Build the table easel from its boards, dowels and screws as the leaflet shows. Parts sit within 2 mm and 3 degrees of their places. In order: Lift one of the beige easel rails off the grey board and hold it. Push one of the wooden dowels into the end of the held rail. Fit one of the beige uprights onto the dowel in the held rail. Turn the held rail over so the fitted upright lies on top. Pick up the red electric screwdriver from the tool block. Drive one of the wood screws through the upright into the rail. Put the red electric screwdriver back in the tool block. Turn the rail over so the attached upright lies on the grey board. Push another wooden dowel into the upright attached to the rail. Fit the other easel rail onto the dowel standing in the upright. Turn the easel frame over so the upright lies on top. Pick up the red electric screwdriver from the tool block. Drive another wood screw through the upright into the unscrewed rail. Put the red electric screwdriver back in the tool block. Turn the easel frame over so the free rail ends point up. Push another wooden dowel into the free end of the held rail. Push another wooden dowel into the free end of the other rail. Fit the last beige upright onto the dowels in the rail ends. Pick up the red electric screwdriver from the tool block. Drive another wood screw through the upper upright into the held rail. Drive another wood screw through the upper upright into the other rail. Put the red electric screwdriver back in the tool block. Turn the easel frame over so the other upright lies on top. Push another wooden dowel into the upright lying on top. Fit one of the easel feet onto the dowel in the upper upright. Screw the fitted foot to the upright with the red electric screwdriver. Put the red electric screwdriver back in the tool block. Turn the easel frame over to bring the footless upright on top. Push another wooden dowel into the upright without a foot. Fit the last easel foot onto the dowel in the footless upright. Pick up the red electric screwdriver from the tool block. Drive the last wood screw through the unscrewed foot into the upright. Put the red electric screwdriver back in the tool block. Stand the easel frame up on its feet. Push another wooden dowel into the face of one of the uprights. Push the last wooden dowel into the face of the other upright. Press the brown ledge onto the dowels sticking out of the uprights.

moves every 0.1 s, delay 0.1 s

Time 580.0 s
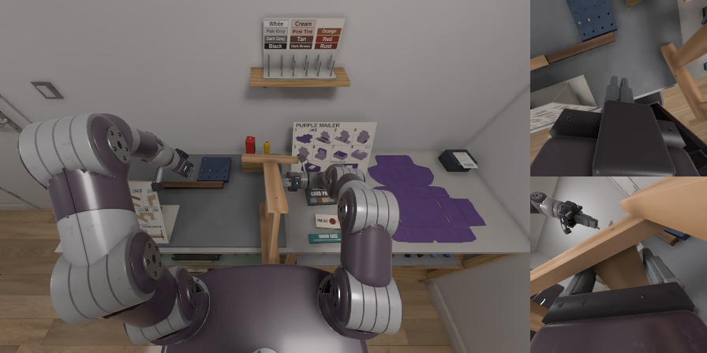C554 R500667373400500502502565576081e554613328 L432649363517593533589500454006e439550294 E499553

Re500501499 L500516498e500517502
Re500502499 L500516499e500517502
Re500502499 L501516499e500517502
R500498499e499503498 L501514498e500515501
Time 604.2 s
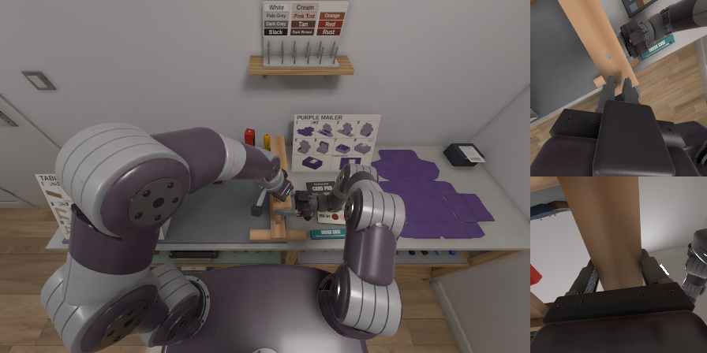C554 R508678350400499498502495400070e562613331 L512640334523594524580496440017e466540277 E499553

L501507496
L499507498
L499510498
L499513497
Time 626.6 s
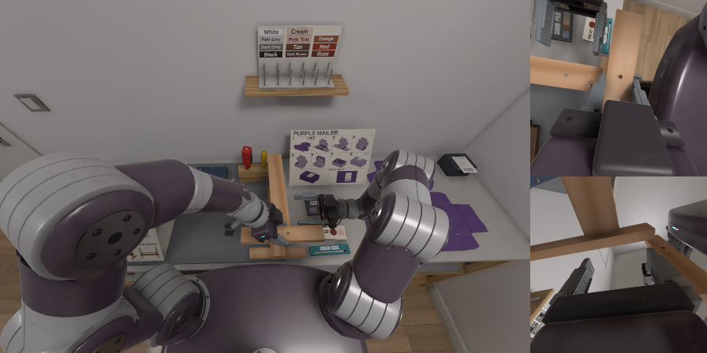C554 R525661331400499497503494400094e577594321 L513645304553585497504494400045e458541269 E499553

R495548506
R494549507
R494547508
R496538506
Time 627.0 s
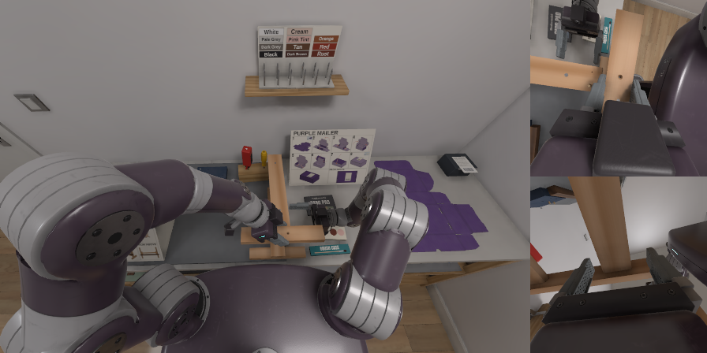C554 R523682334400499496504494400094e576616325 L513645304553585497504494400045e458541269 E499553

R497529504
R498516503
R498507501
R499502500
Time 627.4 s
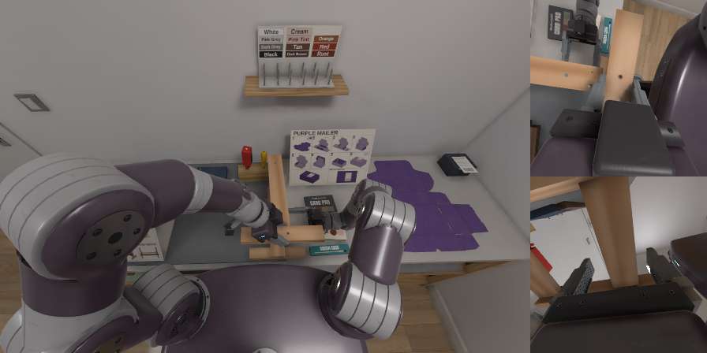C554 R522691336400499496504494400094e575625325 L513645304553585497504494400045e458541269 E499553

R499500500500500499500
hold
hold
hold
hold
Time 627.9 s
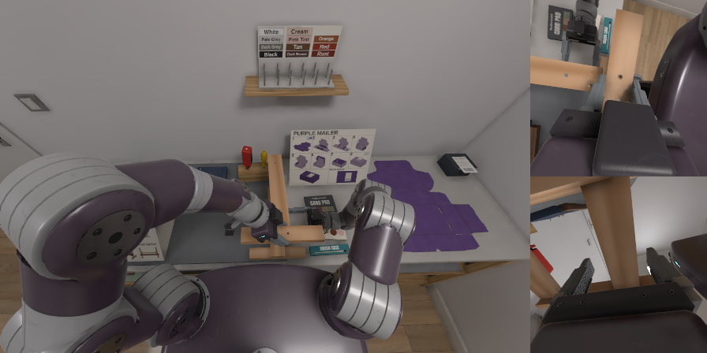C554 R522691336400500496504494400094e575625325 L513645304553585497504494400045e459541270 E499553

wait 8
R492499499
R485499498501500499500
R481499497
R479498497
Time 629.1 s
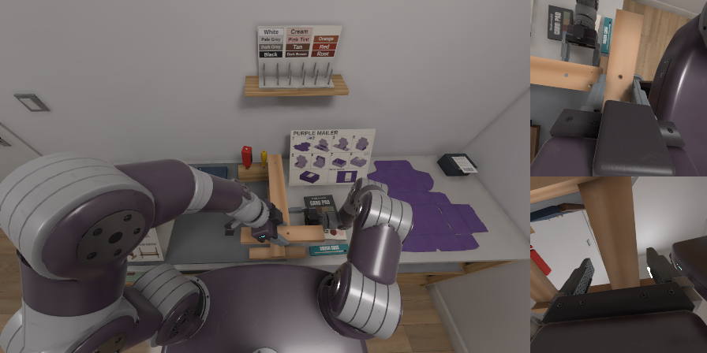C554 R517691336400501496504495400094e571624326 L513645304553585497504494400045e458541269 E499553

R480499498
R483499498
R486499498
R490499499
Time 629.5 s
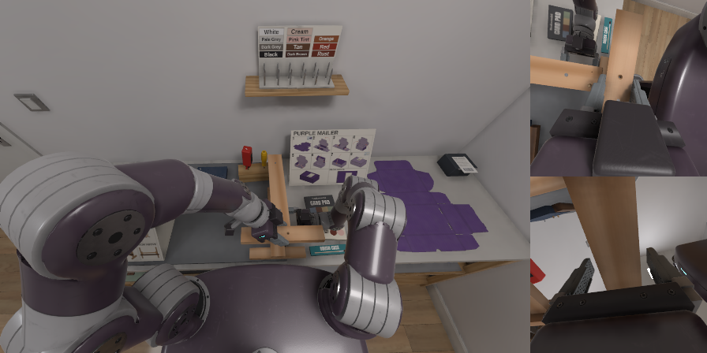C554 R509691335400501496504495400094e565623328 L513645304553585497504494400045e459541269 E499553

R494499499
R497499499
hold
hold
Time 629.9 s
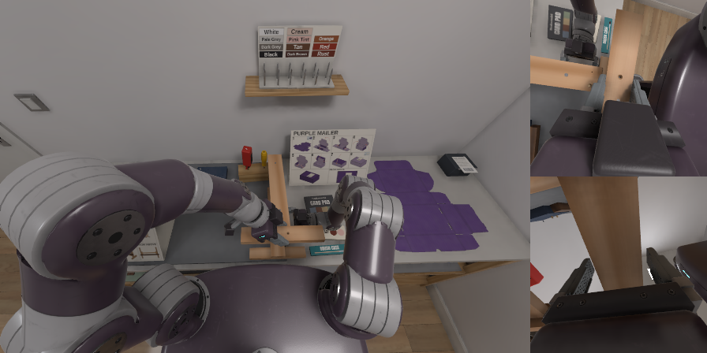C554 R508691335400501496504495400094e564623328 L513645304553585497504494400045e459541269 E499553

R499499499501499500460
R499500499501499500460
R500500499500500500460
R500500499500500500490
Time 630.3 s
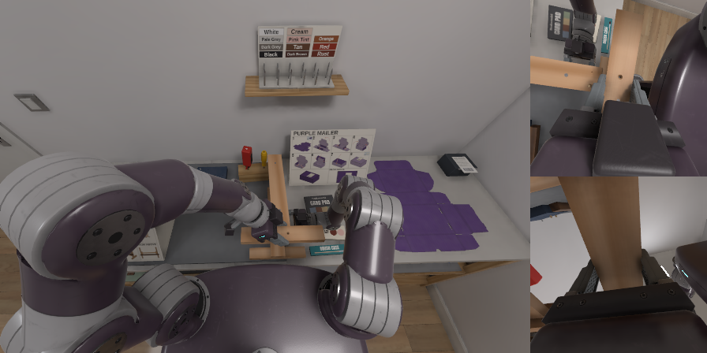C554 R508691335400500495505495400070e564623328 L513645304553585497504494400045e459541270 E499553

R500500499500500500490
R500500499500500500490
hold
hold
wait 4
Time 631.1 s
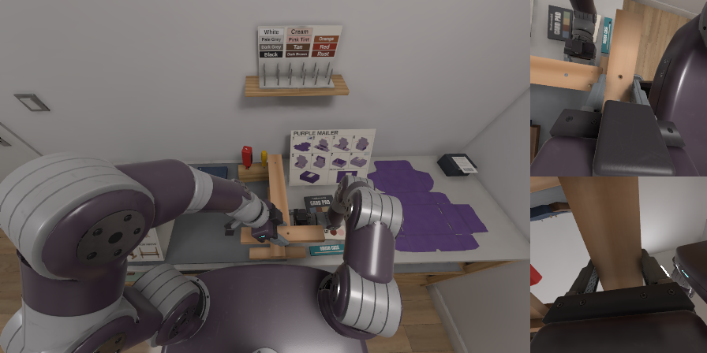C554 R508691335400500495505495400070e564623328 L513645304553585497504494400045e459541270 E499553

hold
hold
hold
L500503509e506501512
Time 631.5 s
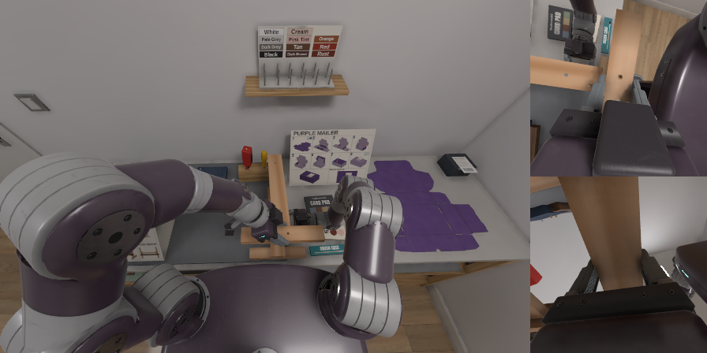C554 R508691335400500495505495400070e564623328 L513645304553585497504494400045e459541270 E499553

L501508521
L502512531500499499500
L501514533500499499500
L500513522500499500500
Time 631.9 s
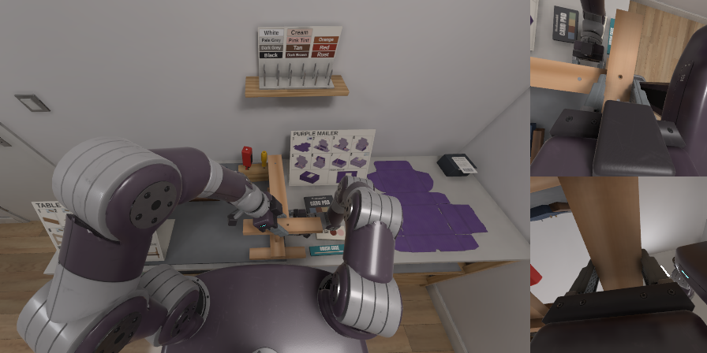C554 R508692335400500495505495400070e563624328 L514651316554584496504493400045e463546282 E499553

L500512508
L500509500
L500505499
L499503499
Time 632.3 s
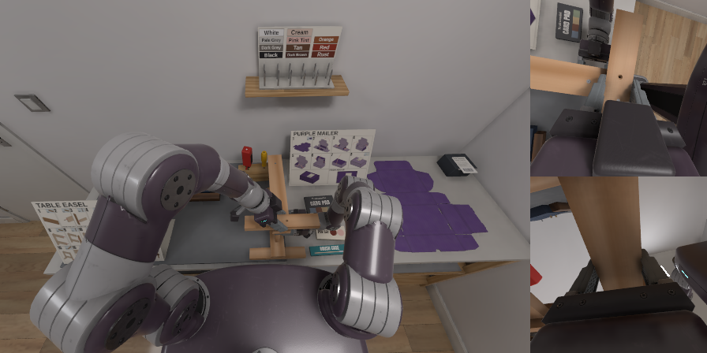C554 R508692335400500495505495400070e564624328 L514655319553584497505493400045e465549285 E499553

L499503498
L500503499
L500502498
hold
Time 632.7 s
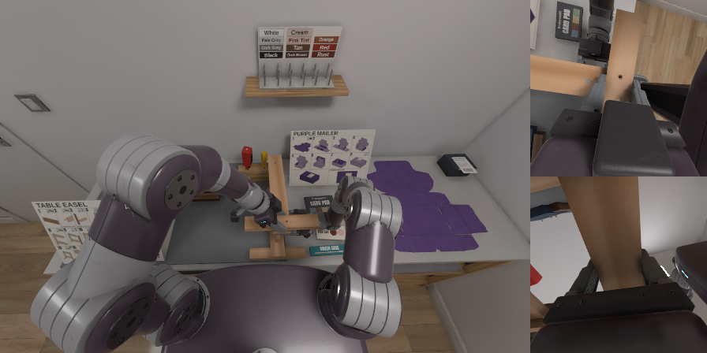C554 R508692335400500495505495400070e564624328 L514656319553585497505493400045e465549286 E499553

L500501499
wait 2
L500504498
L500506498
L499507498
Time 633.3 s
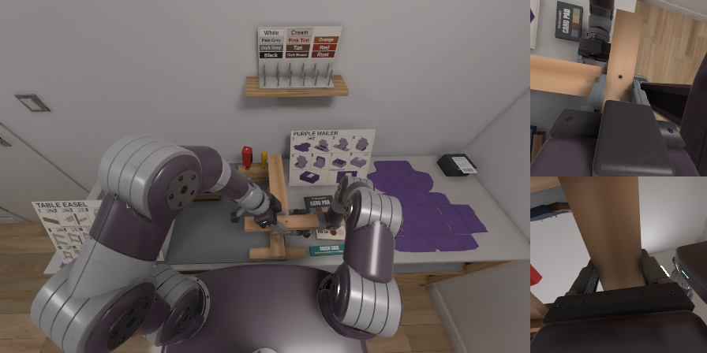C554 R508692335400500495505495400070e564624328 L514657319553585497505494400045e465550286 E499553

L499509498
L499509498
L498510498
L498510498
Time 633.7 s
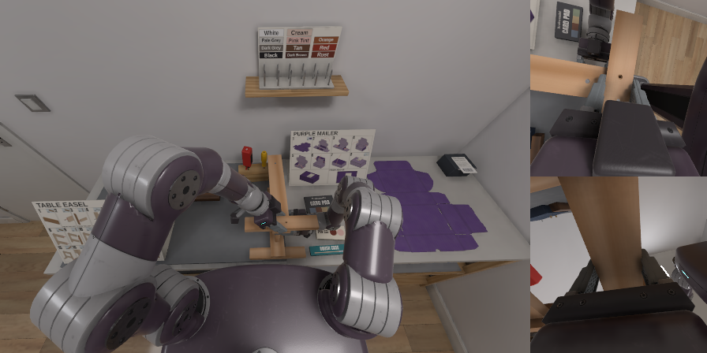C554 R508692336400501495505495400070e563624329 L514658319555584497505494400045e465551287 E499553

hold
hold
hold
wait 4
L499504498
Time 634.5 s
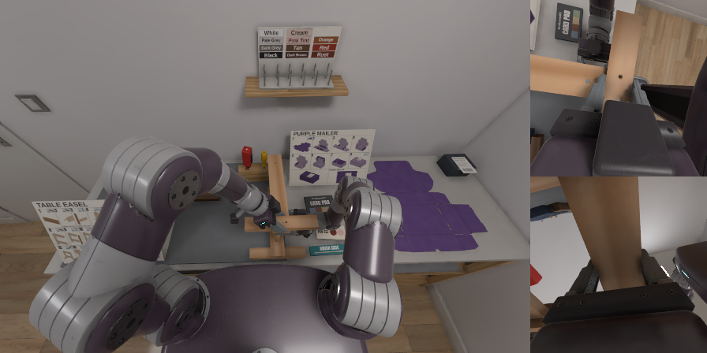C554 R507692336400501495505495400070e563624329 L514658319555584497505494400044e465551287 E499553

L500499499499500502519
L500498499
hold
R499500499
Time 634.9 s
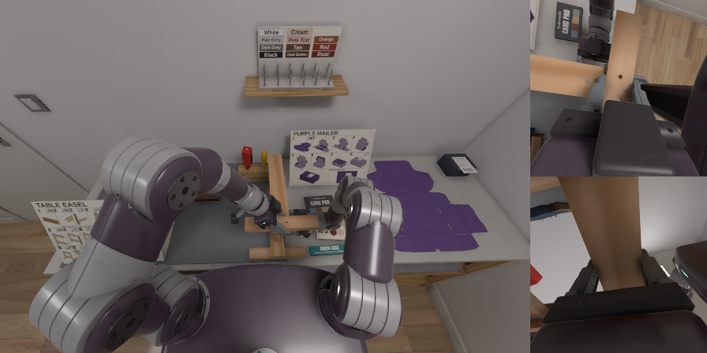C554 R508691335400500495505495400070e563624328 L514658319554584497505493400045e465551286 E499553

hold
hold
L500498498
L499492499
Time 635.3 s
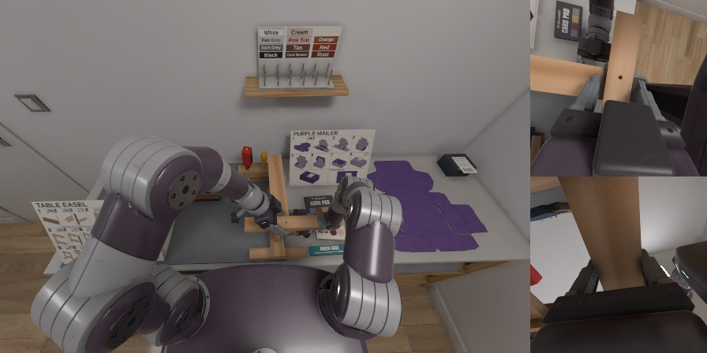C554 R507692335400500495505495400070e563624328 L514658319553584497505493400063e465550286 E499553

L498484501
L496480509500496501500
L492481520499492503500
L487489533498486505500
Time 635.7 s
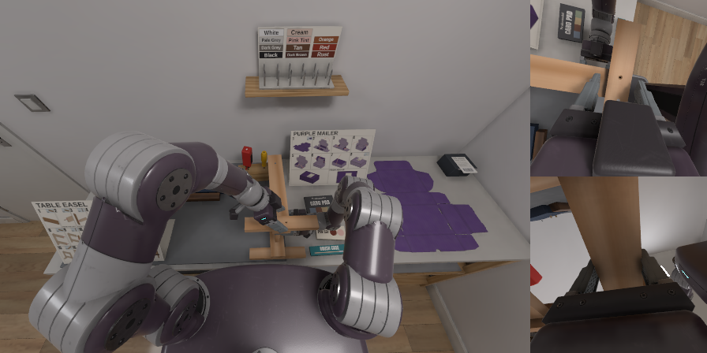C554 R508692335400500495505495400070e563624328 L513651322553585499509493401063e463546285 E499553

L483497543497482506503
L481500548498480506500
L481501548499479505500
L481501548500479505500
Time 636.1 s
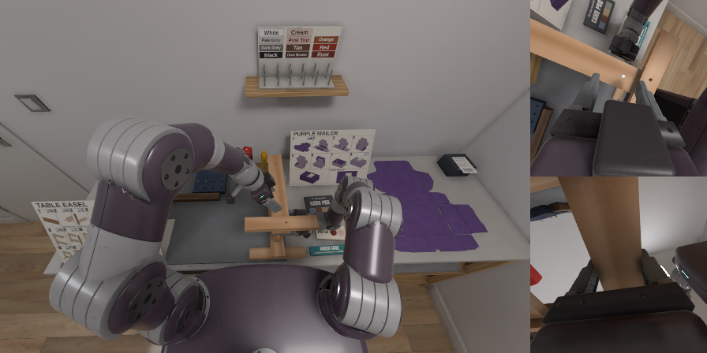C554 R507692335400500495505495400070e563624328 L505649341544589508536491407066e463546293 E499553

L480502548500479505500
L480505547501480504500
L480507547501480504503
L480510547502479504500
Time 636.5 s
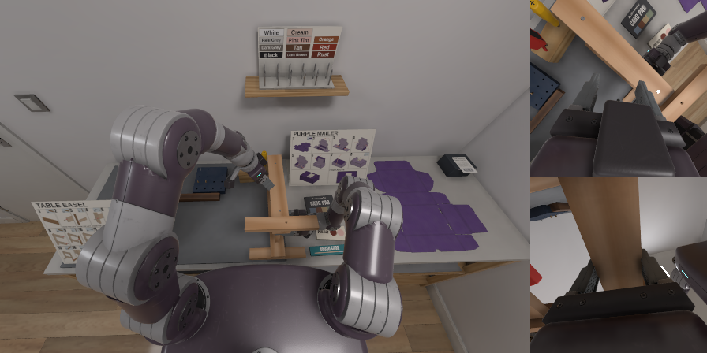C554 R508692335400500495505495400070e564624328 L497651362534592519563493423066e463550303 E499553

L480513546502480503500
L481516544502480502500
L481518544503480502500
L482519543504481501500
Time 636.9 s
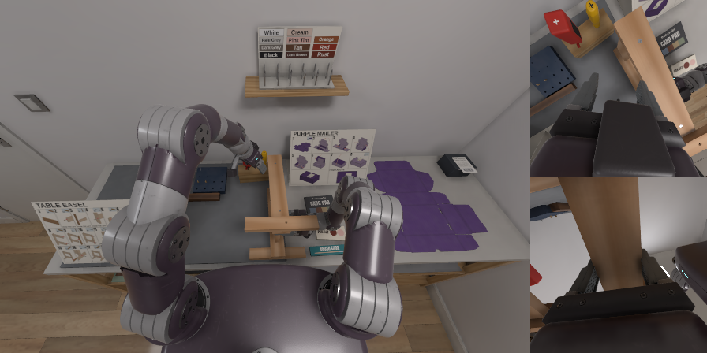C554 R508692335400500495505495400070e564624328 L488658382523593529583497445069e463559315 E499553

L482520543504481501503
L482520543505481500500
L482519542507482499500
L485515535507485499500
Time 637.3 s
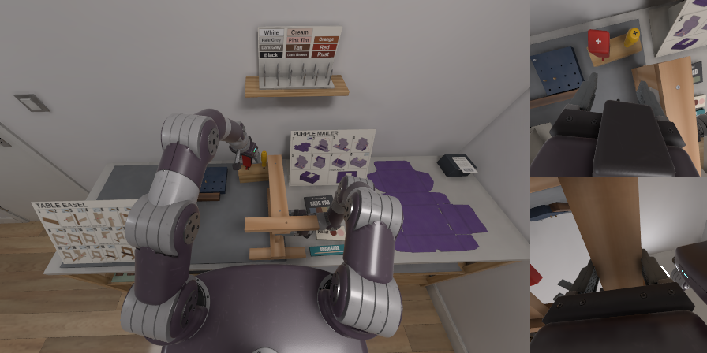C554 R508692335400500495505495400070e564624328 L480667402512591539596500471072e463572325 E499553

L489511526506489499500
L494506515504493499500
L497503506
L498501501501499500500
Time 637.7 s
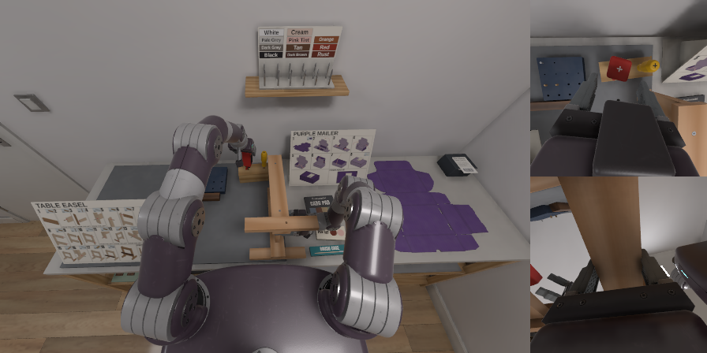C554 R508692335400500495505495400070e564624327 L476671412507588546599500485072e463579329 E499553

hold
L500499499
hold
hold
hold
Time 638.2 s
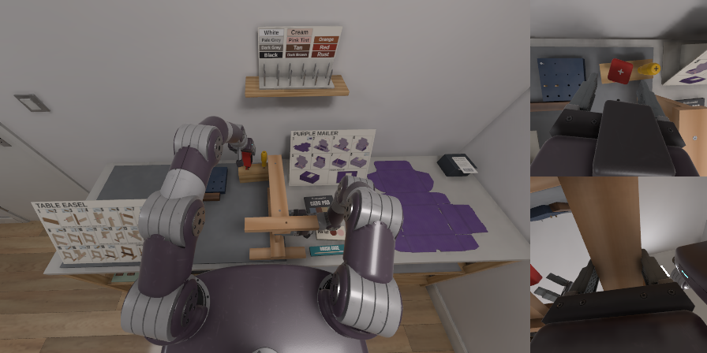C554 R508692335400500495505495400070e564624328 L476671412507588547599500485072e463579329 E499553

hold
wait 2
L500507503500503500500
L500516508500507500500
L501523511501509500500
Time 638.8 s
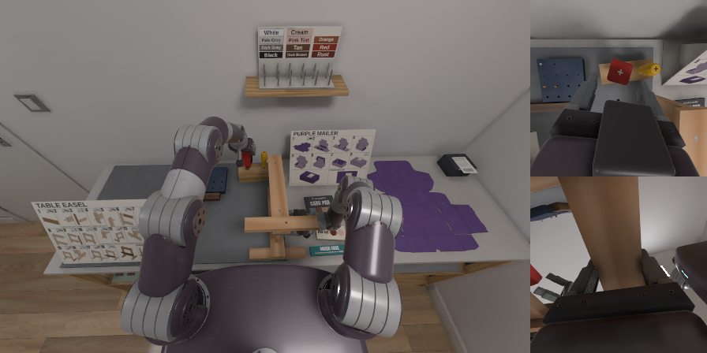C554 R507692335400500495505495400070e563624328 L476674414509588546598500482072e462583331 E499553

L502526513501509500500
L502525512
L502522510501502500500
L502518509
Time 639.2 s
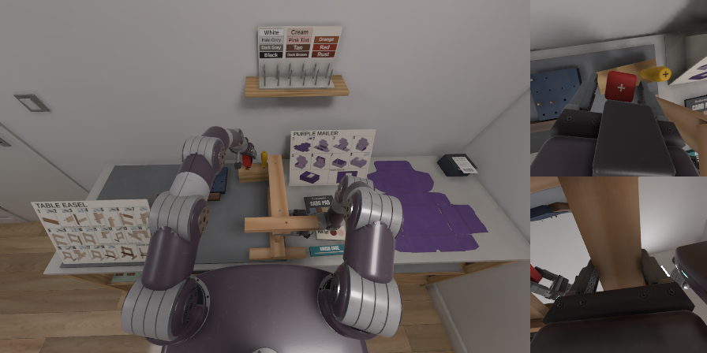C554 R508692335400500495505495400070e564624327 L477685419513588545596500472072e462597335 E499553

L502512507
L501507503
L500502501
hold
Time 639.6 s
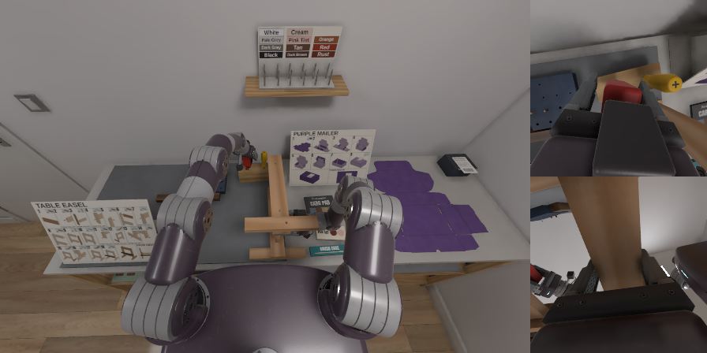C554 R508692335400500495505495400070e564624327 L478690422513588546596500472072e462603336 E499553

hold
L499500498500500500460
L499500499500500500460
L500499499500500500460
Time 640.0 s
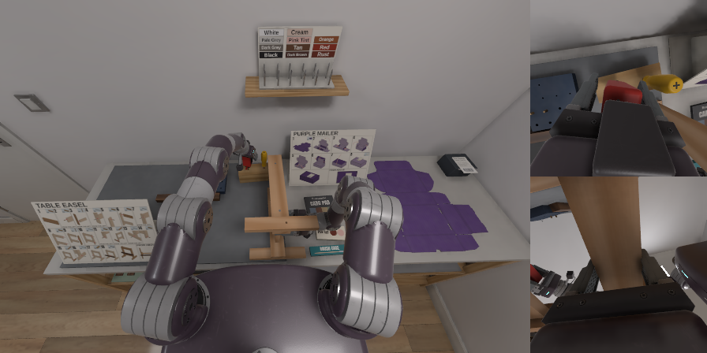C554 R508692335400500495505495400070e564624328 L478690422513588546596500472046e462603336 E499553

L500499499500500500490
L500499499500500500490
L500499499500500500490
hold
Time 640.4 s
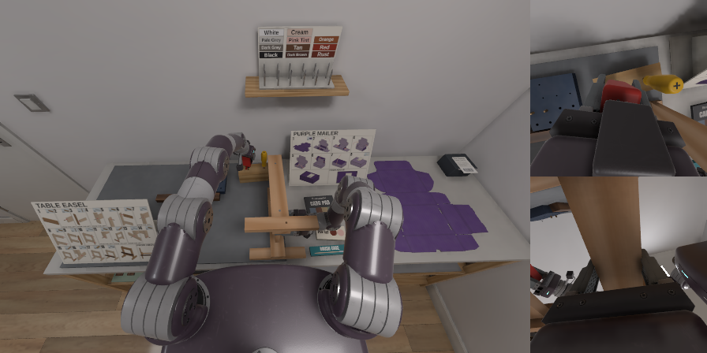C554 R508692335400500495505495400070e564624328 L478690422513588546596501472046e462603336 E499553

hold
hold
hold
L499488498
